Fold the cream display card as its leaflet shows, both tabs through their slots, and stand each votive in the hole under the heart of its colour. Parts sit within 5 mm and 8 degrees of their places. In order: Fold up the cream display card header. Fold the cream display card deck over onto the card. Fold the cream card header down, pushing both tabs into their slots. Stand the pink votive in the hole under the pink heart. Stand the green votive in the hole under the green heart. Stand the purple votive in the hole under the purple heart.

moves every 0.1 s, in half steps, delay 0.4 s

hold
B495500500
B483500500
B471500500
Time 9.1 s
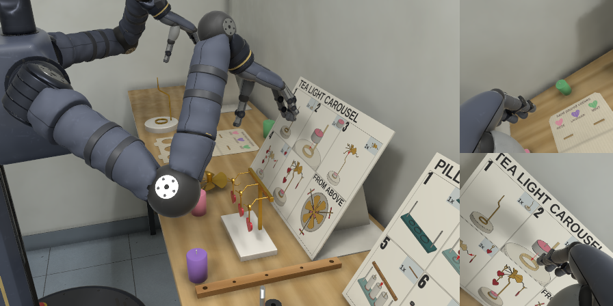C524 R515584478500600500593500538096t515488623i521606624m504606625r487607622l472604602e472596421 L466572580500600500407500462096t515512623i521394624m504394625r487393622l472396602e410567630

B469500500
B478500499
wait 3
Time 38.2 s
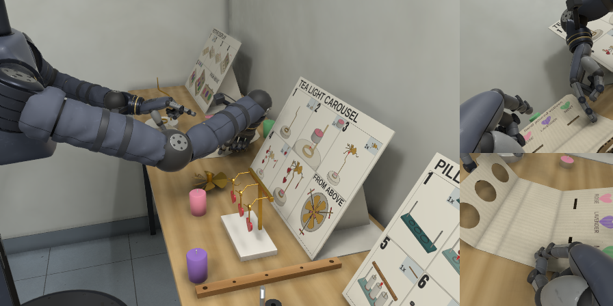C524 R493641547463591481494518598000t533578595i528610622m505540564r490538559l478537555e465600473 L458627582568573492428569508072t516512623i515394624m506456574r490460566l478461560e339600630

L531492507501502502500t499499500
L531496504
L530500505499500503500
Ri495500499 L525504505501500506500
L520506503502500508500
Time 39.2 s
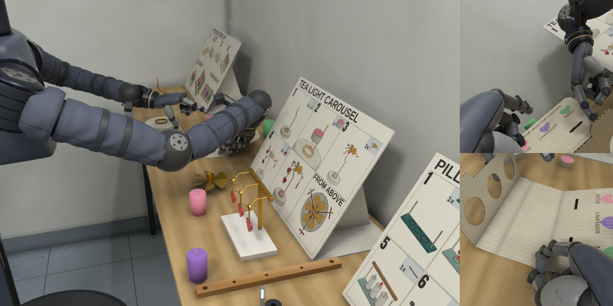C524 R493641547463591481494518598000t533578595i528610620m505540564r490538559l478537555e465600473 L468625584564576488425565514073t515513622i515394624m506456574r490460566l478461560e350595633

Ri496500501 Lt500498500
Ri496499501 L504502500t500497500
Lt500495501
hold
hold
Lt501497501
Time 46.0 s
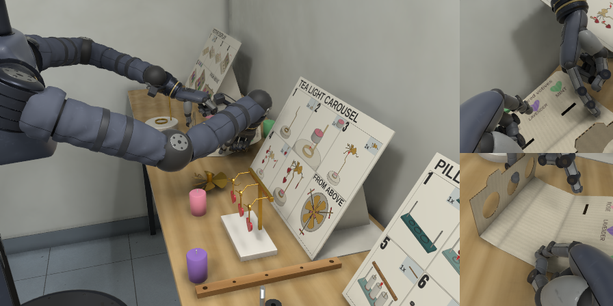C524 R494641547463591482495518598000t533578595i529611621m505540564r490538559l478537555e465600473 L479627585535593493409536519068t515508623i515394624m506456574r490460566l478461560e373577636

hold
Ri498489504
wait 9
Ri497489503
hold
hold
hold
hold
Ri498489504
hold
hold
hold
hold
hold
hold
hold
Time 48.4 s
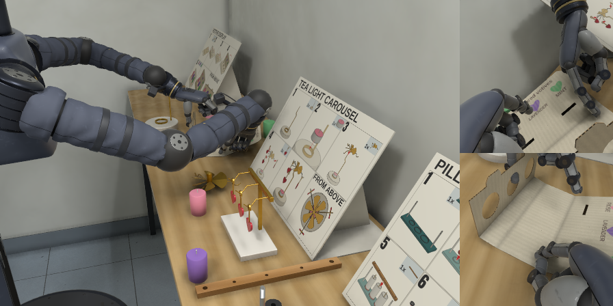C524 R494641548463591482495518598000t533578595i529610621m505541564r490538559l478537555e465600473 L479627585535593493409536519068t516508623i515394624m506456574r490460566l478461560e373577636

hold
hold
Ri497489503
hold
hold
hold
Ri498489503
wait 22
L496498502499500494500
L491496500497502486500
Ri497489503 L485494501492502477500
L480490501490502469500
L479492502490502469500
L480494501491502473500
L485496501494500480500
L487500500495500487500
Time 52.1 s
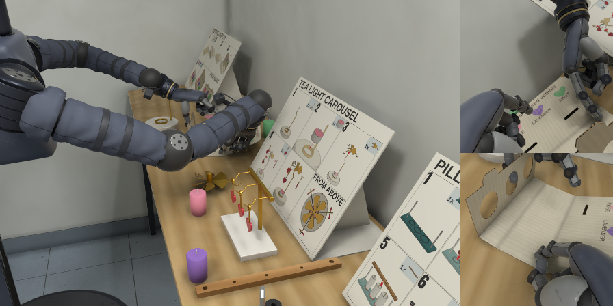C524 R494641548463591482495518598000t533578595i529610621m505540564r490538559l478537555e465600473 L476626585547587489414549518068t516508623i515394624m506456574r490460566l478461560e363584636

R498520492 L478504500493502490500
R498522492 L470508498492502493500
L468512494492502497500
L471514488491504500500t500502500
L483512484491504500500t500504500
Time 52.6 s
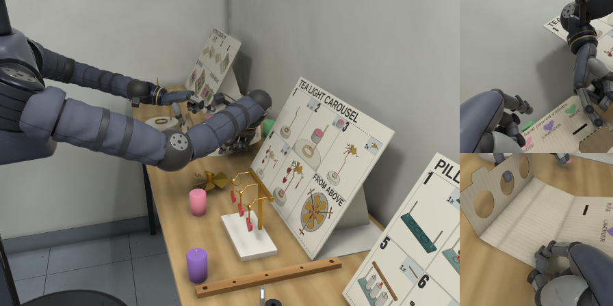C524 R494641548463591482495518598000t533578595i529610621m505540564r490538559l478537555e465600473 L472624585564575483426566515068t516508623i515394624m506456574r490460566l478461560e351595633

L493510481492502502500
Ri496490504 L497506477492502502500
L500502475491502500500
L508496480494500501500
L515492490
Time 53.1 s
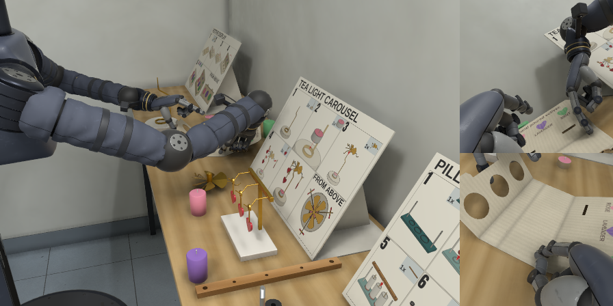C524 R494641548463591482495517598000t533578595i529610621m505540564r490538559l478537555e465601473 L464626582565572476428568512070t515510623i515394624m506456574r490460566l478461560e344599631

Ri496491503 L523488497498500501500
L529488499
L531494499500500504500
L531500499501500506500
Ri496491502 L533506498501500511500t499500500
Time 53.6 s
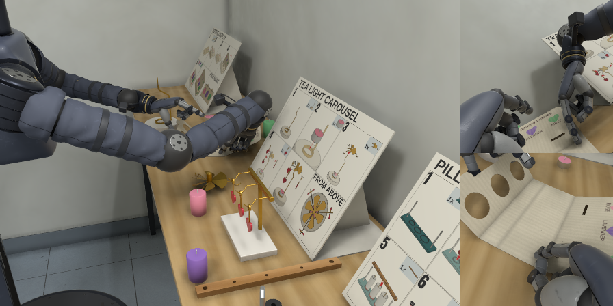C524 R494641547463591483495517598000t533578595i529610622m505540564r490538559l478537555e465601473 L466625577564571471427568508072t516512623i515394624m506456574r490460566l478461560e348601630

L530512498502500517500
L525514500502500517500
Ri495490503 L521514501500500513500
L516514501501500511500t500497500
L512510501503500510500e525476505
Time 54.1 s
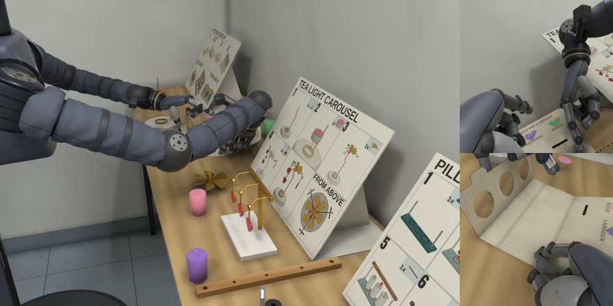C524 R494641547463591483495517598000t533578595i529610622m505540564r490538559l478537555e465601473 L473625576560574471424565508073t515513622i515394624m506456574r490460566l478461560e357598632

L509508500e515484503
Lt499496501
L503502501t499496501
hold
Ri496489504 Lt499496501
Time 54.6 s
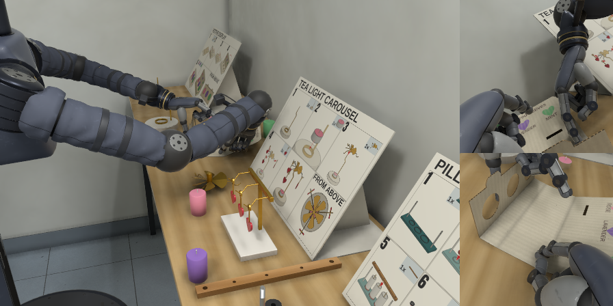C524 R494641548463591483495517598000t533578595i529610621m505541564r490538559l478537555e465601473 L477628576550582473416554510072t516513622i515394624m506456574r490460566l478461560e366589634

hold
hold
hold
hold
hold
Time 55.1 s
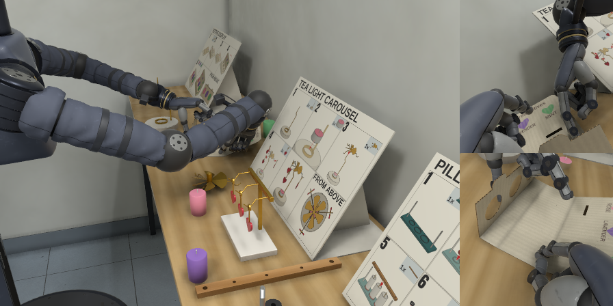C524 R494641548463591483495517598000t533578595i529610621m505540564r490538559l478537555e465601473 L477628576550582473416554510070t515511622i515394624m506456574r490460566l478461560e366589634

hold
Ri496489503
hold
hold
hold
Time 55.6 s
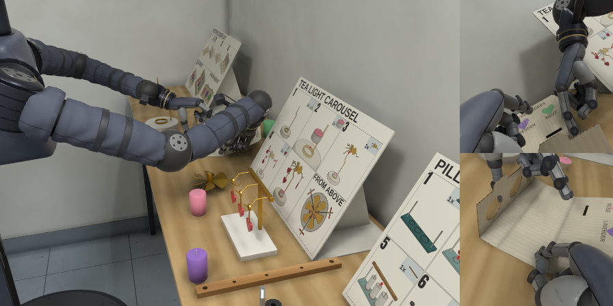C524 R494641548463591483495517598000t533578595i528610622m505540564r490538559l478537555e465601473 L477628576550582473416554510070t515510623i515394624m506456574r490460566l478461560e366589634

Ri497490503
hold
hold
hold
hold
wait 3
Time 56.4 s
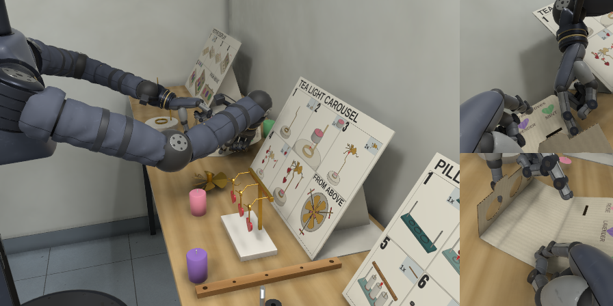C524 R494641548463591483495517598000t533578595i529610621m505540564r490538559l478537555e465601473 L477628576550582473416554510069t515510623i515394624m506456574r490460566l478461560e366589634

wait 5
Ri496490502 L511500499499500507500
L520498499500500513500
L524498499502500517500t500498500
Ri496490503 L527500500502500521500
L529500499502500526500
L527502500504500525500
L522504500503500519500
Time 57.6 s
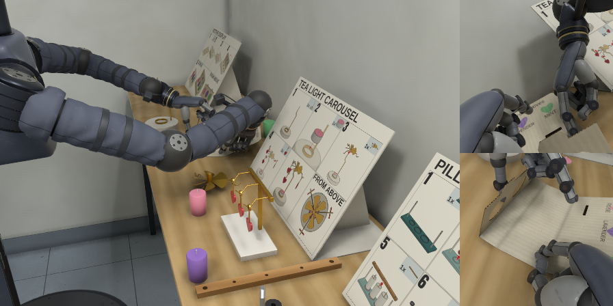C524 R494641548463591482495517598000t533578595i529610621m505540564r490538559l478537555e465601473 L479628576544585473413548510070t515510623i515394624m506456574r490460566l478461560e370586634

Ri496490504 L516504501503500514500
L510502502502500508500
Ri496489504
hold
hold
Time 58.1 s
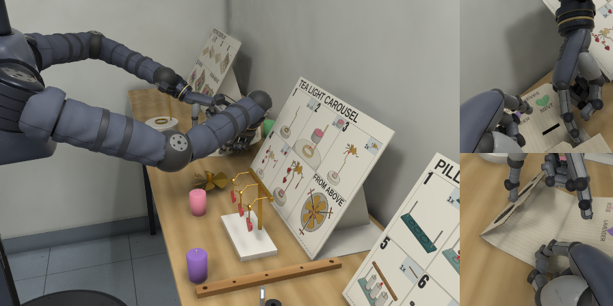C524 R494641548463591482495517598000t533578595i529610620m505540564r490538559l478537555e465601473 L484629575526593475405529510069t516509623i515394624m506456574r490460566l478461560e383572633

hold
Ri496489504
hold
hold
Ri496490503
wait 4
Ri496490502
Ri496491502
Ri496490502
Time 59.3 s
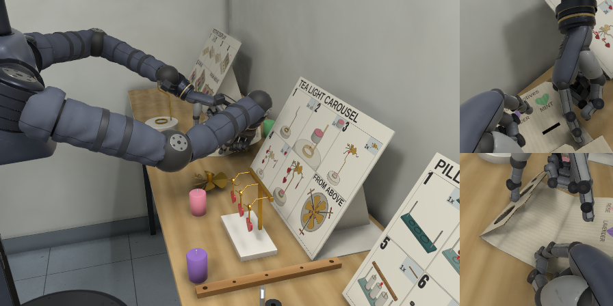C524 R494641548463591483495517598000t533578595i529610622m505540564r490538559l478537555e465601473 L485629576524594475404527511069t516509623i515394624m506456574r490460566l478461560e385570632

Ri496490503
Ri496489503
hold
Ri496488504
hold
hold
Ri496489504
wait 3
Ri496489503
L502502499
R498524492 L500502491500498496500
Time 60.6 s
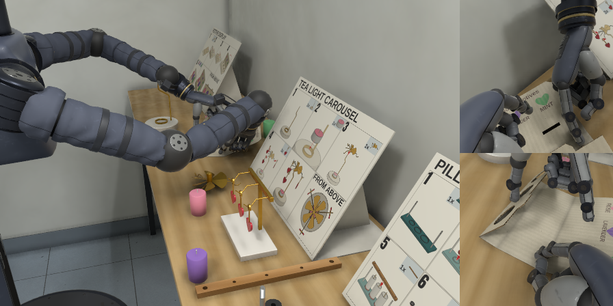C524 R494641548463591483495517598000t533578595i529610622m505540564r490538559l478537555e465601473 L485629576524594475404527511069t516509623i515394624m506456574r490460566l478461560e385570632

R497526490 L499500485501496488500
L498496479502492483500
L498494474502490478500
L500496478503490476500
L502498486505490475500e485554492
L502498490503490476500
L503496492504492478500
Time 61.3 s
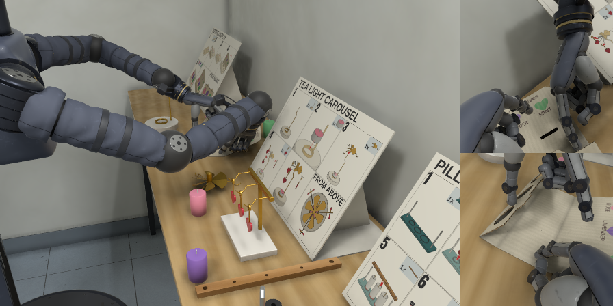C524 R494641547463591483495516599000t533578595i529610621m505541564r490538559l478537555e465601472 L484628572532592477406534508068t515509623i515394624m506456574r490460566l478461560e383576632

Ri495488503 L503496494503494485500
L507496496502496490500
L515494499
L520494499t501499500
Ri495487504 L524494499
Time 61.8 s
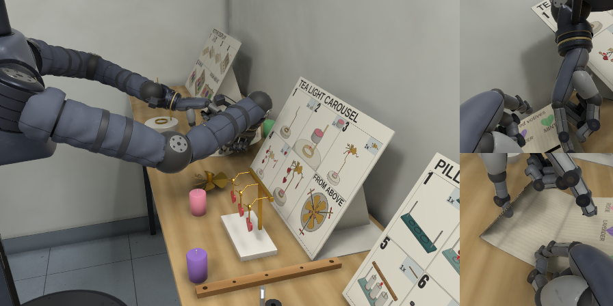C524 R494641547463591483495516599000t533578595i529610621m505541564r490538559l478537555e465601472 L485626568553583484416554501068t515508623i515394624m506456574r490460566l478461560e379591630

L524496499
L516498501
hold
Lt502500501
hold
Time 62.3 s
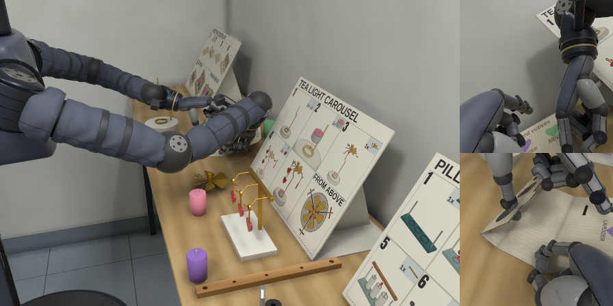C524 R494641547463591483495516599000t533578595i529610621m505540564r490538559l478537555e465601472 L489624568557581486418558500068t515508622i515394624m506456574r490460566l478461560e382593628

hold
hold
Ri495486505
Lt501497500
Lt500498500
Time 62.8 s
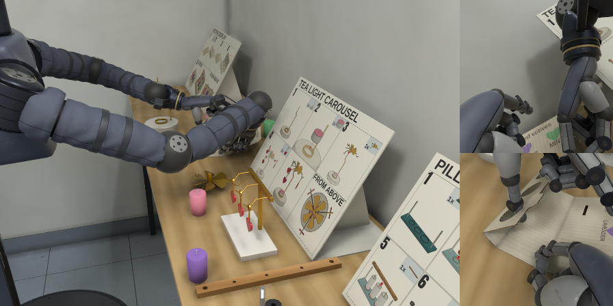C524 R494641547463591483495516599000t533578595i529610621m505541564r490538559l478537555e465601472 L490623568557581486418558500070t516510623i515394624m506456574r490460566l478461560e382593628

Ri495487504 Lt500497500
Ri494487504 Lt500498501
hold
Ri494487503
hold
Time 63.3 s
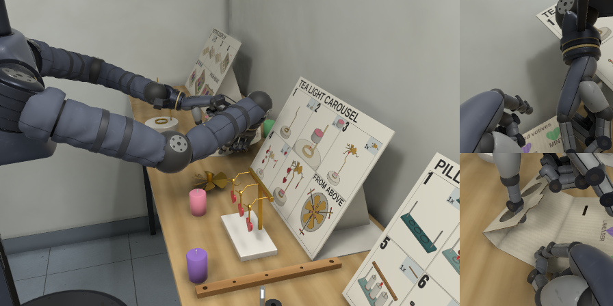C524 R494641547463591483495516599000t533578595i529610622m505540564r490538559l478537555e465601472 L490623568557581486418558501069t516509623i515394624m506456574r490460566l478461560e382593628

Ri495487503
Lt500498500
hold
hold
hold
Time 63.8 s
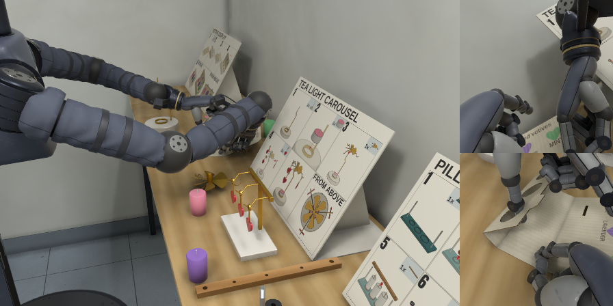C524 R494641547463591483495516599000t533578595i529610621m505540564r490538559l478537555e465601472 L490623568557581486418558500069t516509623i515394624m506456574r490460566l478461560e382593628

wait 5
Lt501498501
hold
hold
hold
L515502499t501499500
L527502500
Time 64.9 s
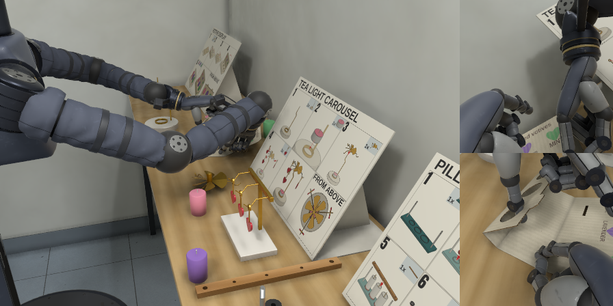C524 R494641547463591483495516599000t533578595i529610621m505540564r490538559l478537555e465601472 L490623568557581486418558500069t515509623i515394624m506456574r490460566l478461560e382593628

L533504498t500499500
L533506498t500498500
L529506499
L525506500
L522508500t500498501
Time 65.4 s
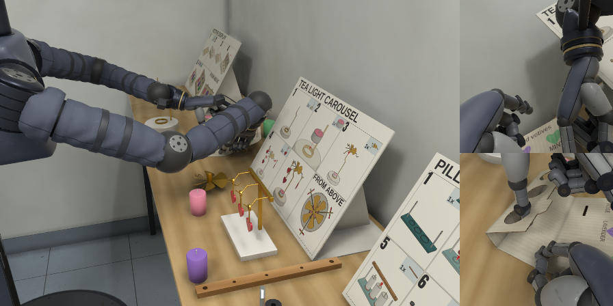C524 R494641548463591483495516599000t533578595i529610621m505540564r490538559l478537555e465601472 L493624568557581486418558500069t516510623i515394624m506456574r490460566l478461560e384593627

L519506501
L503498501e502490504
L485490501
L476486501
L472488503t501498500
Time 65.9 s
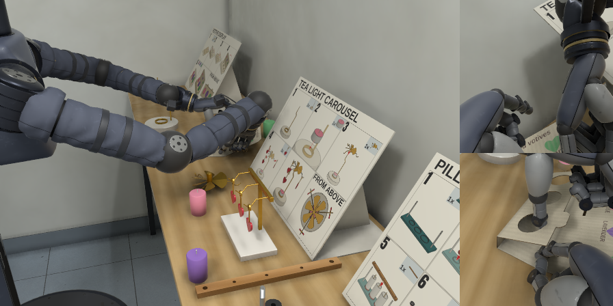C524 R494641548463591483495516599000t533578595i529610621m505540564r490538559l478537555e465601472 L500625567557581486418558501070t515511623i515394624m506456574r490460566l478461560e389594624

L470490502
L470492502
L470496502499500503500t500499500
L466498504501500506500
L464498505501500506500t500502500
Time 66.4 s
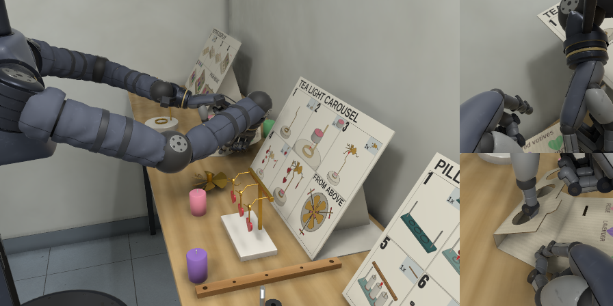C524 R494641547463591483495516599000t533578595i529610621m505540564r490538559l478537555e465601472 L493621568557581486418558500068t516508623i515394624m506456574r490460566l478461560e385591628

L467500506499500507500t499504500
Ri496486504 L480504508497504508500
L493504513497508508500
L503510523495512512500t500501500
L509512529490518516500
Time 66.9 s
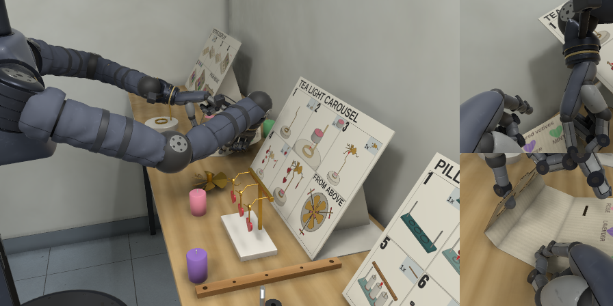C524 R494641547463591483495516599000t533578595i529610621m505540564r490538559l478537555e465601472 L483620569554583486416554500069t516510623i515394624m506456574r490460566l478461560e378589631

L509510529492516515500
L507504521494512510500
Ri495487504 L506502511
L503502505
hold
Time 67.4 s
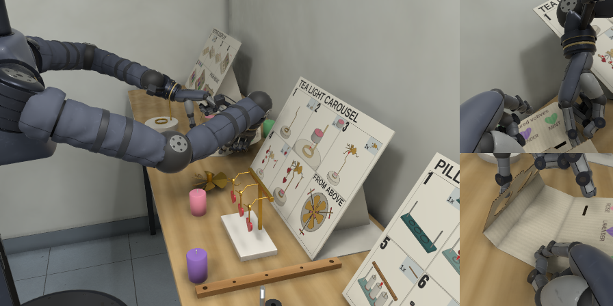C524 R494641548463591483495516599000t533578595i529610621m505540564r490538559l478537555e465601472 L482622574542588476411545508072t515512623i515394624m506456574r490460566l478461560e376579634

L503502501
hold
hold
Ri494486504
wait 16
Ri495485504
hold
hold
hold
hold
hold
L501504502499502498500
L503508501500502496500
L509510500500500504500
L519510497501500515500e536462495
